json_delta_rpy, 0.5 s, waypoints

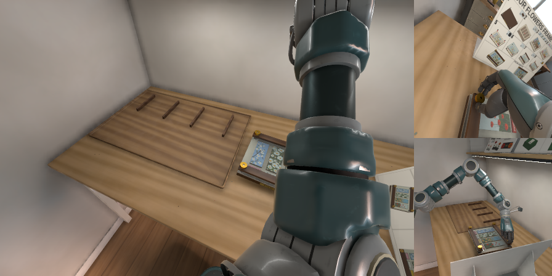R 134 -655 68, 0 -1 -100, -98 -20 1, 23, tips 12 24 125, 23 63 125, 6 62 125, -10 43 56, -22 42 51. Base. Head -38 46. Camera 116 -55 558, 55 -42 -72, -61 -79 0

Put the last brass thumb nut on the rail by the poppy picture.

{"arm": {"position": {"x": 0.0, "y": 0.9, "z": -0.8}, "rotation": {"roll": 0.2, "pitch": 0.0, "yaw": 0.0}, "grip": 0.33, "thumb": {"thumb_x": 2.7, "thumb_y": -1.3, "thumb_z": 0.1}, "index": {"index_x": 0.0, "index_y": 7.0, "index_z": 1.0}, "middle": {"middle_x": 0.0, "middle_y": 8.0, "middle_z": 1.0}, "ring": {"ring_x": 0.0, "ring_y": -2.4, "ring_z": 6.4}, "little": {"little_x": 0.1, "little_y": -1.5, "little_z": 6.4}}, "base": {"forward": 0.2, "left": 0.0, "turn_left": 0.1}}
